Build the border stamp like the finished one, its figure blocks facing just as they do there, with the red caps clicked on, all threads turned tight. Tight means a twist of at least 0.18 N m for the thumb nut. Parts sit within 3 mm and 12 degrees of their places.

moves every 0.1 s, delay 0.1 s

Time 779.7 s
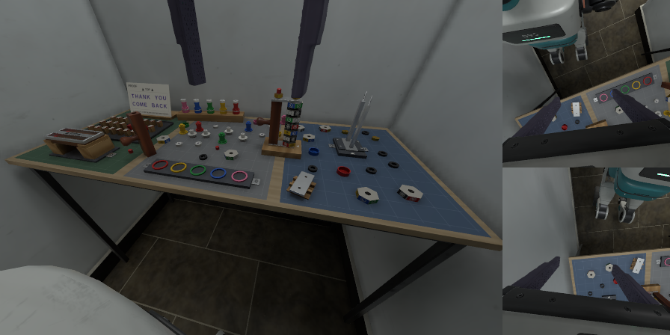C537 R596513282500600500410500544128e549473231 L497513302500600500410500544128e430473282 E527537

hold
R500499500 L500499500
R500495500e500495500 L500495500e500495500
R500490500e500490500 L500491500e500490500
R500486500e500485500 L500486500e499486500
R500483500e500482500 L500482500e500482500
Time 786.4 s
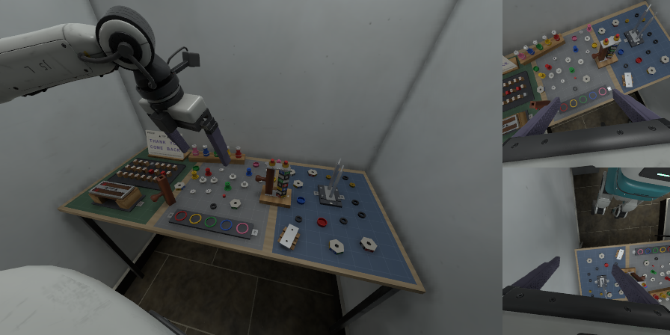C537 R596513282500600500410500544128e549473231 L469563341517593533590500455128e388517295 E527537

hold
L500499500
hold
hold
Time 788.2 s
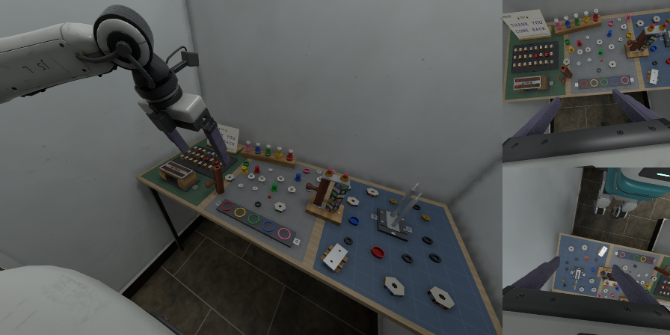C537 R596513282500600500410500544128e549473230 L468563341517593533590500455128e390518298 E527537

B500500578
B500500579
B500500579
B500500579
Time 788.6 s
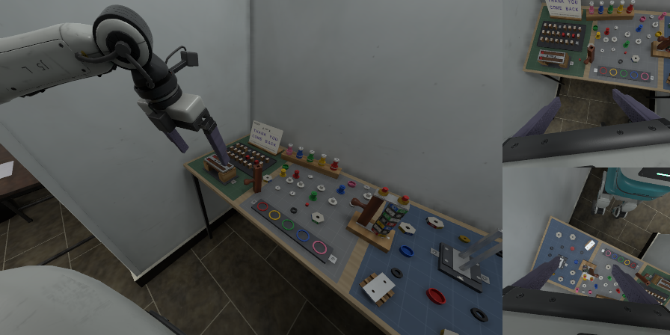C537 R596513282500600500410500544128e549473230 L468563341517593533590500455128e390518298 E527537

B500500578
B500500576
B500500572
B500500567
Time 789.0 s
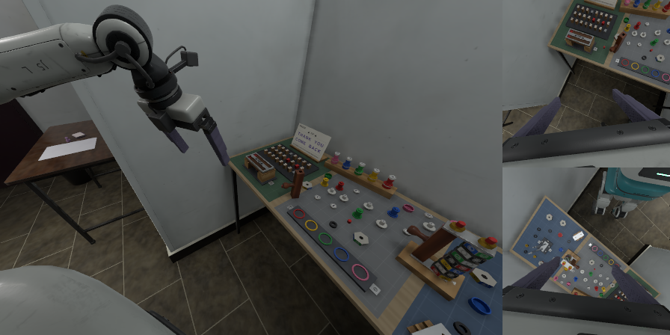C537 R596513282500600500410500544128e549473230 L468563341517593533590500455128e390518298 E527537

B500500562
B500500557
R501500499 L501500500 B500500550
B500500542
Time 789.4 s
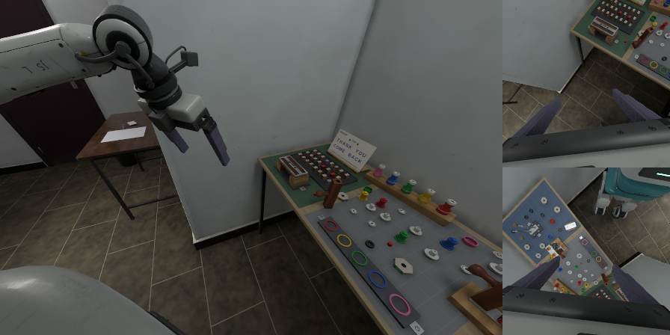C537 R596513282500600500410500544128e549473230 L468563341517593533590500455128e389518297 E527537

B500500534
B500500526
B500500518
R501500499 L501500500 B500500509
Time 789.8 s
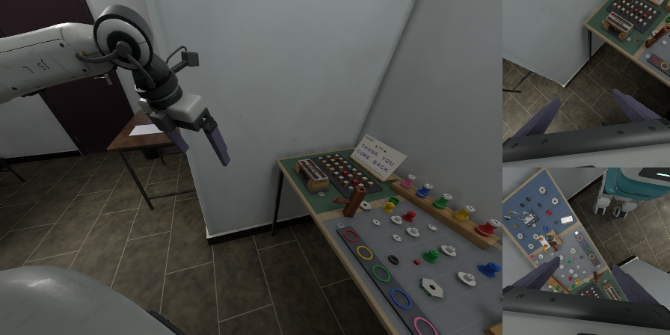C537 R596513282500600500410500544128e549473231 L468563341517593533590500455128e388518296 E527537

hold
hold
hold
L500500500
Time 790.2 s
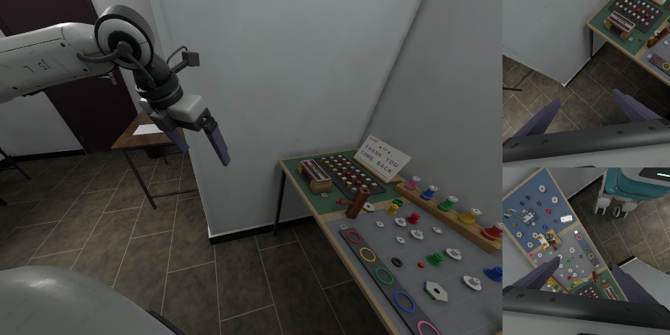C537 R596513282500600500410500544128e549473231 L469563341517593533590500456128e388518295 E527537

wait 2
R502505498503508506500e501501501
R503511495507517512500e502501503
R506513494510524517500e504503505
R508511496512529521500e509500501
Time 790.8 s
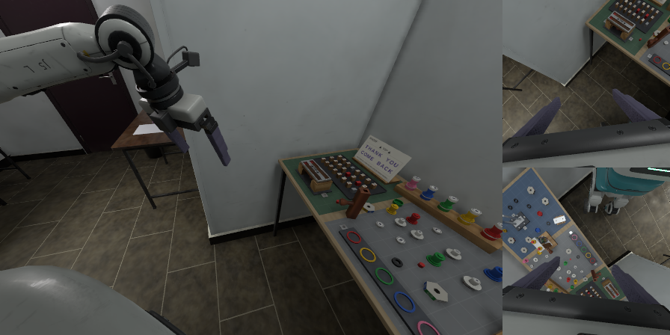C537 R597515281491599506417489555128e549473231 L469563341517593533590500455128e388517295 E527537

R510508500513531522500e515496493
R514505503513531521500e516494488
R519501506513531521500e517493487
R524497508515531520500e517494487
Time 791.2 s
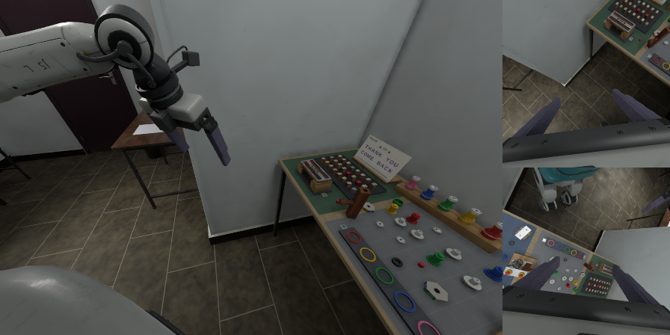C537 R601519281469589534459455579128e554472229 L469563341517593533590500455128e388517295 E527537

R532494510516531519500e516496487
R540492511517531517500e515500496
R551489511519532514500e514503503
R560487510520532511500e514505506
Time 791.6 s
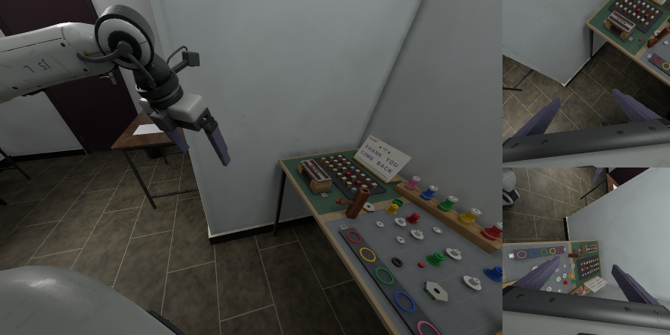C537 R616516285470566569514432571128e562471225 L469563341517593533590500455128e388518296 E527537

R566485506520531507500e514506507
R570485501519530503500e513508510
R571485495518529499500e511507507
R571484490515528495500e509504503
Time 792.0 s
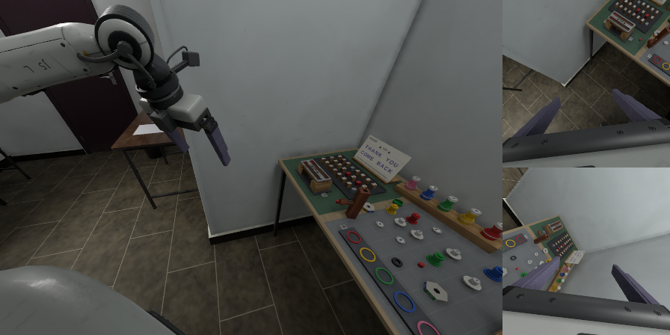C537 R644510288502539592550420532128e569473228 L469563341517593533590500455128e388518296 E527537

R570483483512527492500e508504503
R568482477509527490500e507505505
R565483471505527488500e506506508
R562483467502527487500e507508511
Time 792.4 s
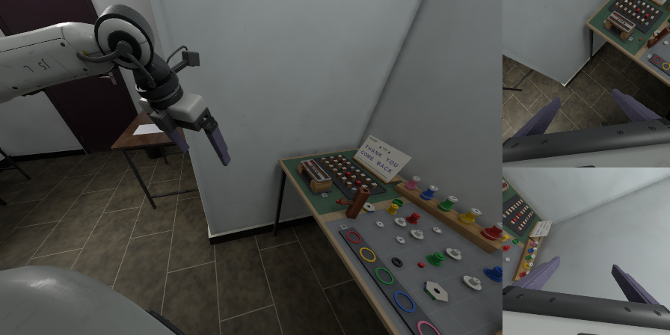C537 R676503280543518588547412495128e573476230 L469563341517593533590500455128e388517295 E527537

R560484463499527486500e508511513
R558485459496527486500
R554485454493527485500
R551485451490527485500
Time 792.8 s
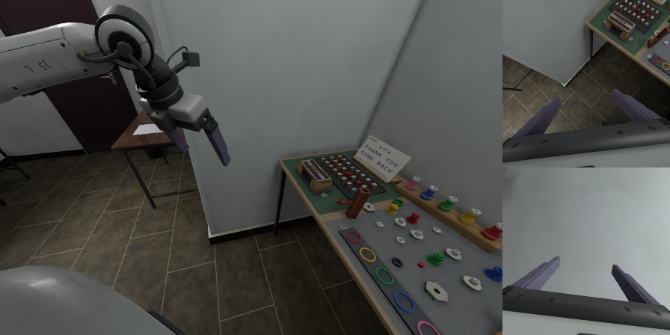C537 R703496263577506563524405480128e578480235 L469563341517593533590500455128e388518295 E527537

R547484448486528484500e519528521
R542483446483529484500
R532480450480530483500
R521476458477528483500
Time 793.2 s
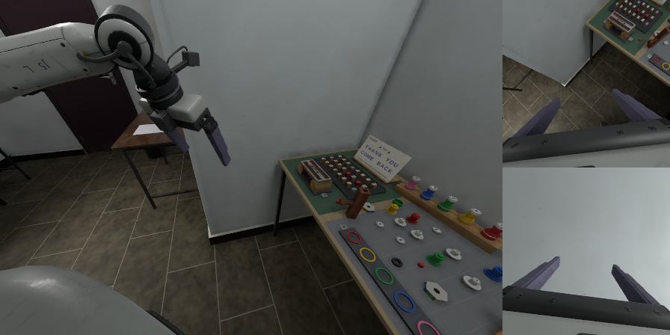C537 R724490239596494526496400495128e587492243 L469563341517593533590500455128e388518295 E527537

R509477473478523486500
R501481484483518489500
R498489494490510493500
hold
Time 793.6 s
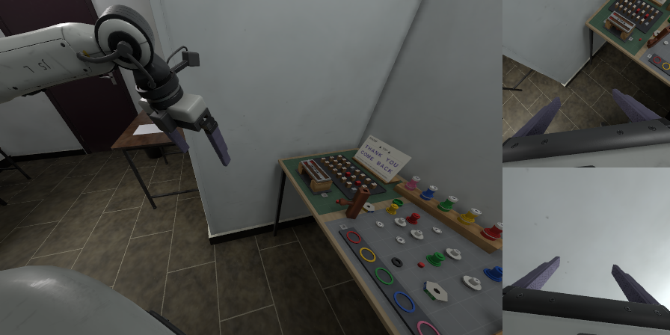C537 R729480225597477495479406529128e594513252 L469563341517593533590500455128e388518295 E527537

R500499501
hold
R499499500499501500500
R494491498493507496500
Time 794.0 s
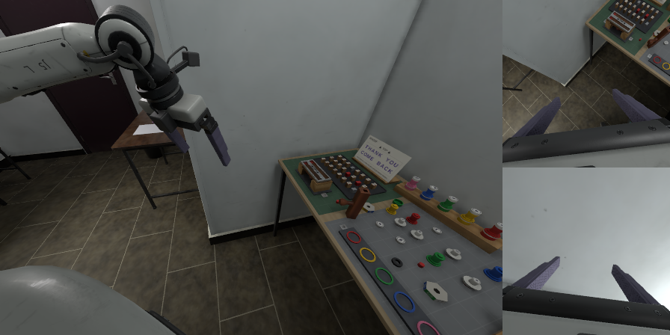C537 R729479224596475493478408532128e595515253 L469563341517593533590500456128e388518295 E527537

R486481499486514491500
R472473510482518485500
R457467522481520480500
R446469532485517478500
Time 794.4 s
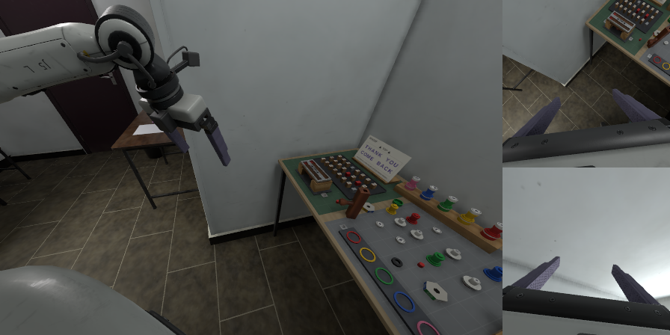C537 R720470226588456480474422556128e596529256 L469563341517593533590500456128e388517296 E527537

R441473535490513478500
R440479537493509479500
R439483537494506479500
R439486537496504478500
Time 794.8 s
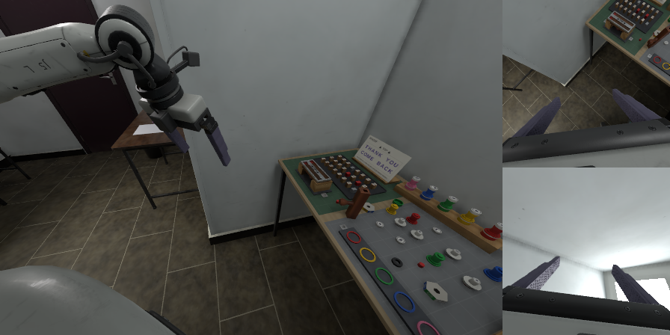C537 R694459242565429475464441572128e592553259 L469563341517593533590500456128e388517295 E527537

R439488537497502478500
R438490538496500479500
R437492537496498479500
R437493537496496478500
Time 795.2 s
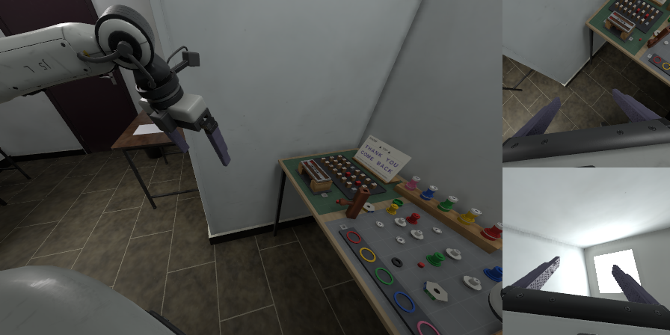C537 R667455259540411479449459576128e589566256 L469563341517593533590500456128e388517295 E527537

R437494537496495478500
R437496538494494478500
R437498538493494477500
R437500538492494477500
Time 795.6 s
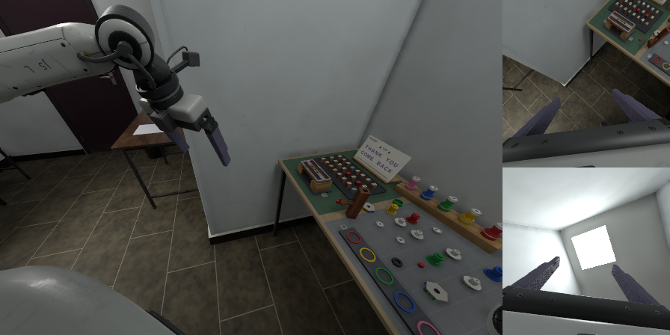C537 R639453276510401488433484573128e591573252 L469563341517593533590500455128e388517295 E527537

R437503539490494477500
R437506540489494476500
R437509540487494475500
R436512539485495473500
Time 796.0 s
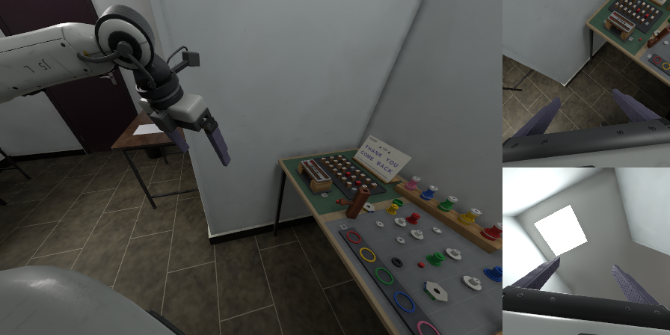C537 R611455293476403501427519565128e596574248 L469563341517593533590500455128e388517295 E527537

R436516539484496472500
R438522538482498469500
R440529538480500466500
R447537534480503464500
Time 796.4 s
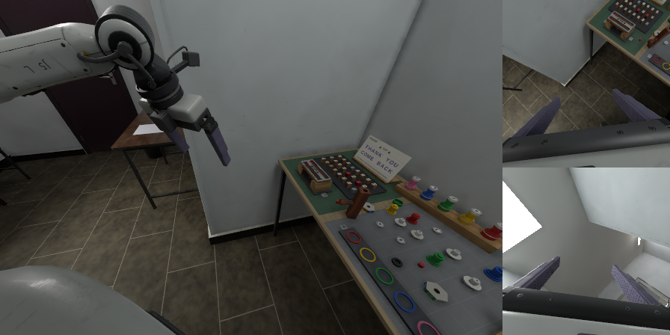C537 R583464310437425521442563551128e606566243 L469563341517593533590500456128e388517295 E527537

R455543530480505463500
R466547525479507463500
R476550519480509463500
R488553513481510463500
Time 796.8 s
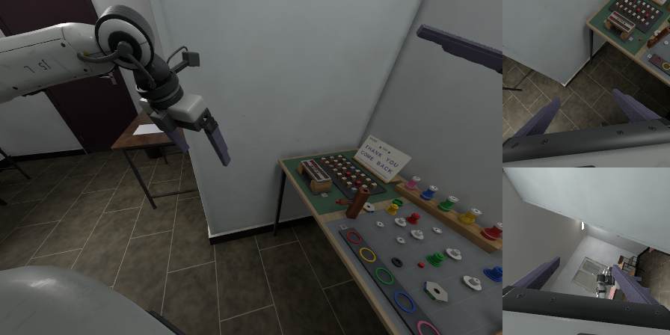C537 R564484323412478542490595528128e616548237 L469563341517593533590500456128e388517295 E527537

R498555507482511463500
R508557501483512462500
R516557495483512462500
R526557488484512463500
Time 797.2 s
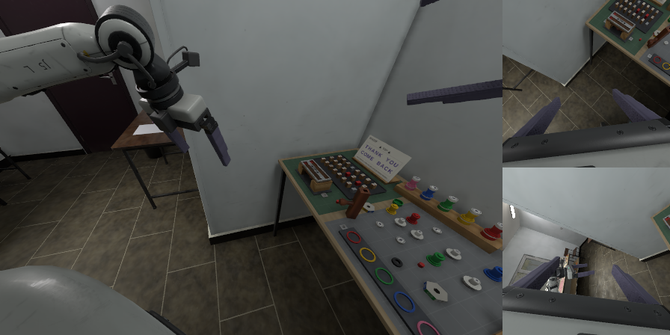C537 R564509325426540554547588499128e619531231 L469563341517593533590500456128e388517295 E527537

R534557482485512464500
R541556475485512464500
R544553469486511465500
R546548465487509467500
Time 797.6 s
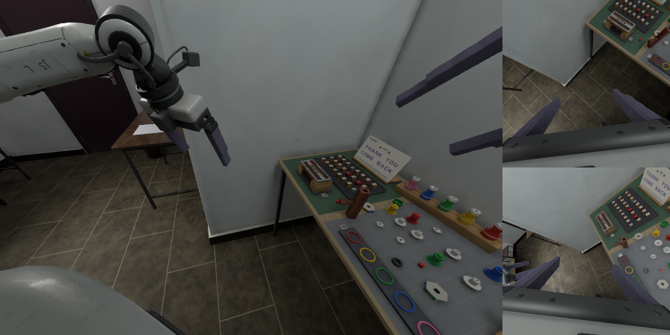C537 R580534316471582549583548470128e620521224 L469563341517593533590500455128e388517295 E527537

R545543463487508471500
R538534465490506477500
R528525472492504483500
R515513484495502491500
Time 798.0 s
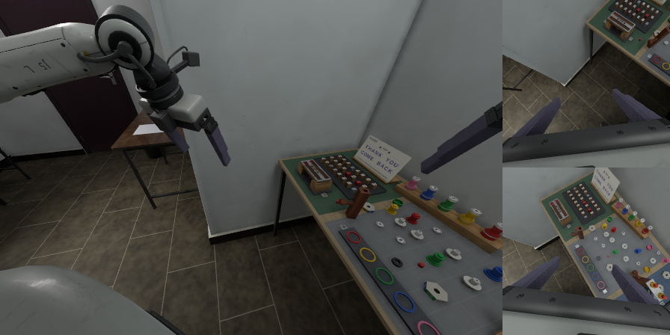C537 R598552300511592536590506456128e623520217 L469563341517593533590500455128e388517295 E527537

R504503496498500497500
R500500500
hold
hold
B506500495
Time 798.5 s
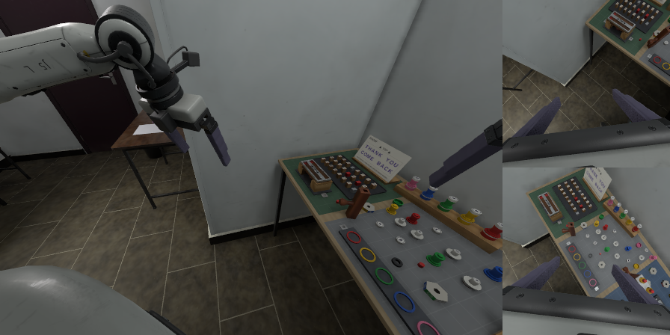C537 R601554298517593533590500455128e624520215 L469563341517593533590500456128e388517295 E527537

B518500487
B531499478
B541499470
R502502501 L502501502 B550498463
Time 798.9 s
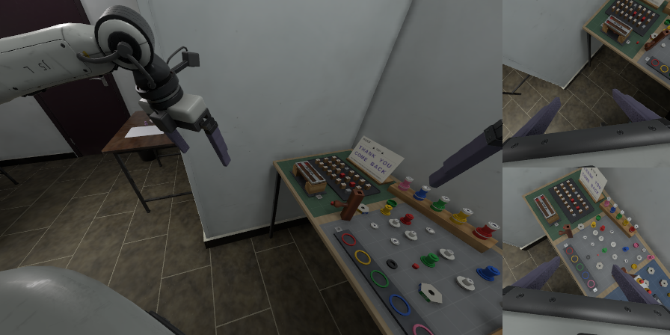C537 R601553298517593534590500456128e624521216 L469563341517593534590500455128e388518296 E527537

B556498458
B561498455
B562497453
L501500500 B561497454
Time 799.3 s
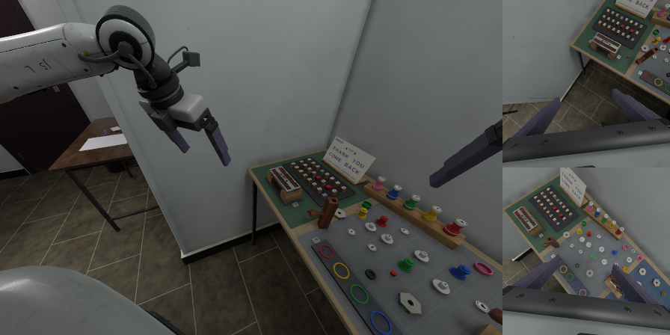C537 R601554298517593534590500456128e624521215 L469563341517593533590500455128e388517296 E527537

B557498457
B551498462
B543498468
B533499475
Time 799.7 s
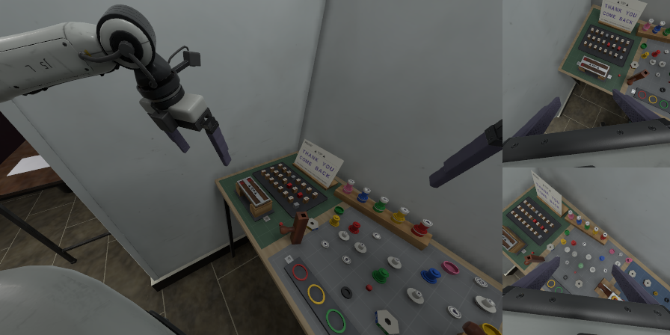C537 R601554298516593533590500456128e624521215 L469563341517593533590500456128e388517295 E527537

L499499498 B522500483
R498498499 L497499498 B510500492
hold
hold
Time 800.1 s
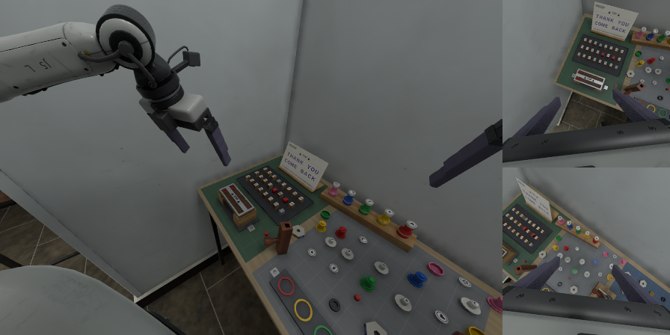C537 R601554298516593533590500456128e623520215 L469563341516593533590500456128e388517295 E527537

hold
hold
hold
hold
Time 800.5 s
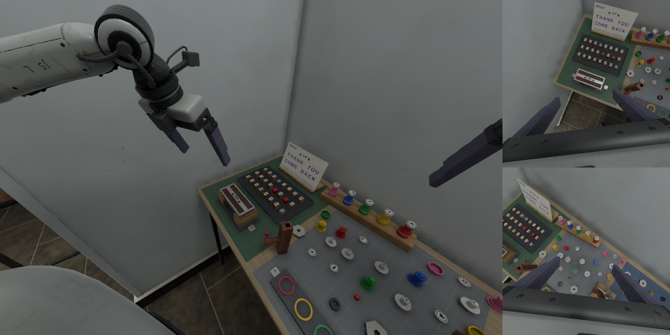C537 R601554298517593533590500456128e624520215 L469563341517593533590500455128e388518295 E527537

hold
E487503
E461508
E427516
E396522
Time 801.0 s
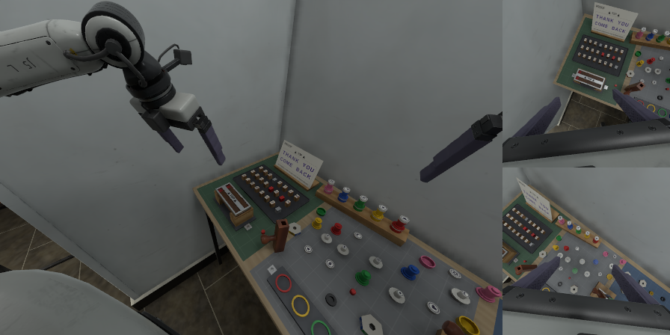C538 R597553304515593534592500461128e624520222 L462563339515593534592500461128e384517289 E523538

E375526
E370527
E379526
E404521
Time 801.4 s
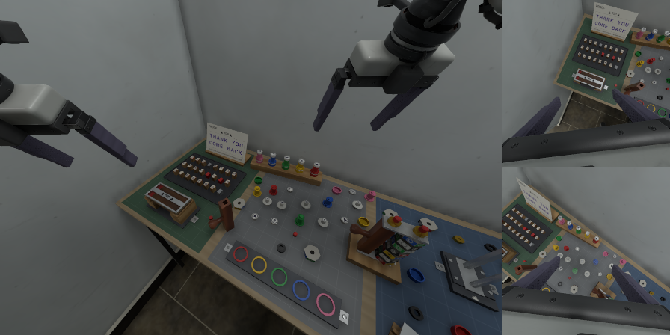C544 R548551341497593537600500509128e610518282 L412560309497593537600500509128e367515227 E495544

E438513
hold
hold
hold
